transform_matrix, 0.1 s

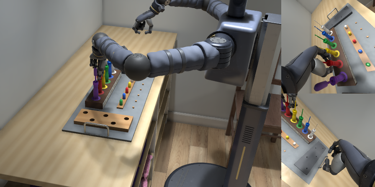R 539 -187 227, 0 0 -100, 92 40 0, 11, tips 17 28 106, 18 66 108, 6 44 74, -10 40 66, -21 39 59. L 586 211 140, 8 15 -99, -43 90 10, 24, tips 15 -28 124, 24 -67 125, 6 -67 125, -10 -43 56, -22 -41 51. Base. Camera -102 1437 854, 32 -81 -50, -92 -39 5
right matrix: -0.403 0.915 -0.004 0.539 0.915 0.403 0.003 -0.187 0.004 -0.003 -1.000 0.227; gripper: 0.011; thumb: 0.017 0.028 0.106; index: 0.018 0.066 0.108; middle: 0.006 0.044 0.074; ring: -0.010 0.040 0.066; little: -0.021 0.039 0.059
left matrix: -0.897 -0.434 0.083 0.586 -0.420 0.895 0.149 0.211 -0.139 0.099 -0.985 0.140; gripper: 0.024; thumb: 0.015 -0.028 0.124; index: 0.024 -0.067 0.125; middle: 0.006 -0.067 0.125; ring: -0.010 -0.043 0.056; little: -0.022 -0.041 0.051
base: 0.000 0.000 0.000

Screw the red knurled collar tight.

right matrix: -0.403 0.915 -0.003 0.539 0.915 0.403 0.003 -0.187 0.004 -0.002 -1.000 0.227; gripper: 0.012; middle: 0.006 0.044 0.075; ring: -0.010 0.040 0.065
left matrix: -0.687 -0.726 0.024 0.586 -0.715 0.681 0.161 0.210 -0.133 0.093 -0.987 0.141; thumb: 0.015 -0.027 0.124; ring: -0.010 -0.042 0.058; little: -0.021 -0.039 0.054
